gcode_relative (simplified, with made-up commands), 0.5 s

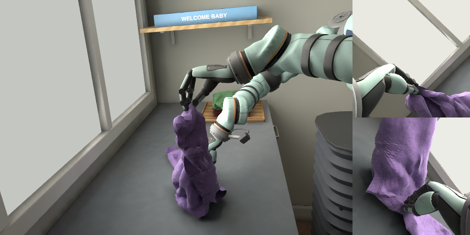R 521 151 832, 0 0 -100, 94 35 0, 0, tips 13 33 105, 19 43 106, 5 43 105. L 519 331 1098, 50 0 -87, -87 0 -50, 0, tips 12 -33 106, 19 -43 106, 4 -43 107. Base. Camera 406 958 1290, 21 -92 -32, -98 -20 -9

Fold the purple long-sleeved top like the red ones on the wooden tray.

T1 G91 G1 X-1.8 Y-14.0 Z18.8 A0.6 B-1.9 C-0.6 S0.0
T2 G91 G1 X-2.2 Y-0.8 Z3.8 A0.2 B-0.4 C-0.5 S0.0
